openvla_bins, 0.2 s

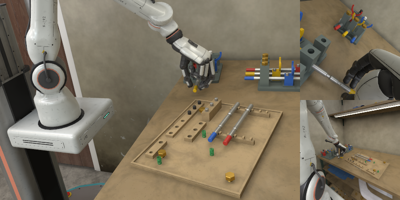R 178 -64 1245, 3 89 46, 96 10 -25, 22, tips 21 45 176, 34 88 178, 8 88 178, -14 57 93, -31 56 84. Base. Camera 541, -13 -90 -42

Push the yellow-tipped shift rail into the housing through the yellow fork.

124 134 117 128 128 128 41 128 128 128 128 128 128 128 128 128 128 128 128 128 128 128 128 128 128
